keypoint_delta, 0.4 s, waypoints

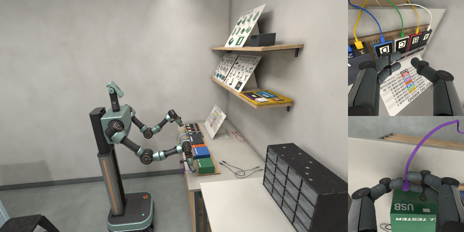R 77 943 1210, 15 99 5, -21 -2 98, 5, tips 0 -12 129, 12 9 130, -12 12 131. L 22 785 1827, 37 72 59, -14 -59 80, 18, tips 0 18 145, 12 -17 146, -12 -17 147. Base. Camera 1800, -3 35 93, 100 8 0

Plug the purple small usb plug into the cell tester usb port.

R500500500499500505501500495t500508496i500496497m500491496 Lt500500500i500499500m500500500 B500500500
